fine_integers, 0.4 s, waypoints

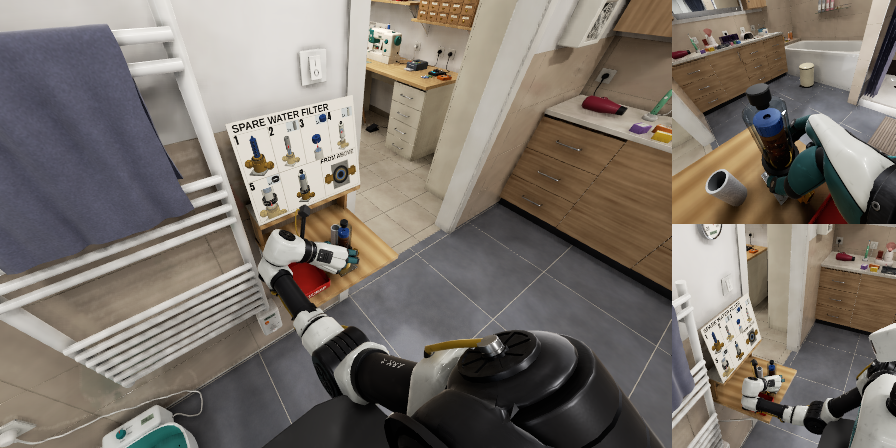R 488 -370 66, 37 -60 -71, -85 -53 0, 54, tips 15 12 124, 24 81 125, 6 82 125, -10 40 65, -21 39 59. Base. Head -35 43. Camera 70 -51 684, 59 -42 -69, -57 -82 1
48772,-37008,6563,22730,-12650,9419,5446,1515,1174,12429,2376,8086,12532,607,8155,12529,-1000,4036,6485,-2122,3907,5869,0,0,0,-6029,7444

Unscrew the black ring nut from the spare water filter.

48581,-37208,6573,27271,-5362,11193,3946,1541,2719,12322,2275,7284,12518,597,7249,12417,-997,4032,6078,-2024,3907,5575,5,26,4,-5936,7457
